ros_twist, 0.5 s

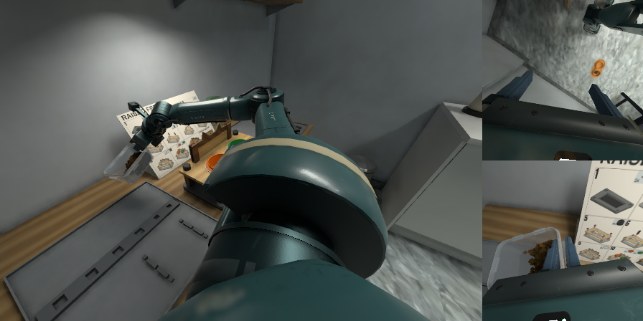R 572 -491 196, 74 -4 -67, 6 -99 13, 12. L 242 410 275, 1 0 -100, -98 -18 -1, 110. Base. Head -73 37. Camera 55 -83 541, 24 -76 -60, -95 -30 0

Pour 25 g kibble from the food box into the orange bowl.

right_twist: {linear: {x: -0.154, y: -0.147, z: 0.090}, angular: {x: -0.15, y: 0.13, z: 0.28}}
right_gripper: {position: 0.000}
left_twist: {linear: {x: 0.000, y: 0.000, z: 0.000}, angular: {x: 0.00, y: 0.00, z: 0.00}}
left_gripper: {position: 0.110}
cmd_vel: {linear: {x: 0.000, y: 0.000}, angular: {z: 0.000}}
head: {pan: 0.00, tilt: 0.00}
